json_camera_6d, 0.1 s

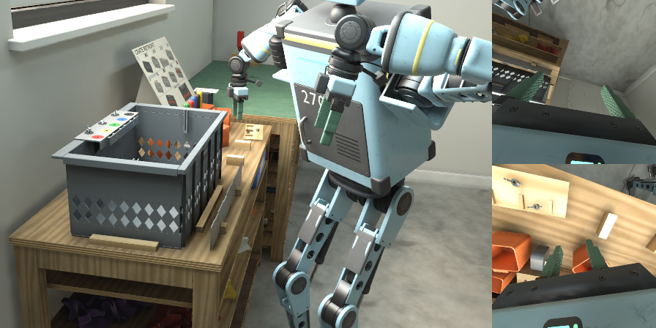R -36 -203 2158, -4 93 36, 35 35 -87, 44. L 163 -71 1105, -26 90 35, -3 35 -93, 110. Base. Camera 703, 5 -93 -36
{"right": {"position": [-0.036, -0.203, 2.158], "rotation": [0.936, -0.085, 0.341, 0.349, 0.349, -0.870], "gripper": 0.044}, "left": {"position": [0.163, -0.071, 1.105], "rotation": [0.965, 0.254, 0.061, -0.034, 0.355, -0.934], "gripper": 0.110}, "base": [0.000, 0.000, 0.000]}

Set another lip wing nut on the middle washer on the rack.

{"right": {"position": [-0.006, -0.196, 2.218], "rotation": [0.966, -0.059, 0.253, 0.258, 0.352, -0.900], "gripper": 0.044}, "left": {"position": [0.163, -0.071, 1.106], "rotation": [0.966, 0.253, 0.061, -0.034, 0.354, -0.935], "gripper": 0.110}, "base": [0.000, 0.000, 0.000]}
